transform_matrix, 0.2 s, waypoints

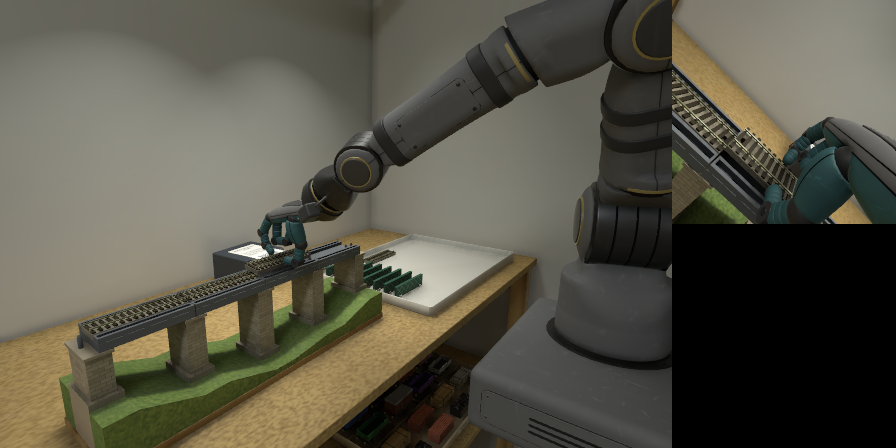R 472 222 984, 24 4 -97, 97 2 24, 14, tips 14 19 91, 14 57 92, 5 34 54. Base. Camera 6 622 1181, 64 -74 -23, -76 -65 -1
matrix: -0.027 0.971 0.238 0.472 0.999 0.017 0.045 0.222 0.039 0.239 -0.970 0.984; gripper: 0.014; thumb: 0.014 0.019 0.091; index: 0.014 0.057 0.092; middle: 0.005 0.034 0.054
base: 0.000 0.000 0.000

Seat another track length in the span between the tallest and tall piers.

matrix: -0.027 0.971 0.238 0.471 0.999 0.017 0.045 0.222 0.040 0.239 -0.970 0.981; gripper: 0.000; thumb: 0.014 0.027 0.089; index: 0.015 0.049 0.088
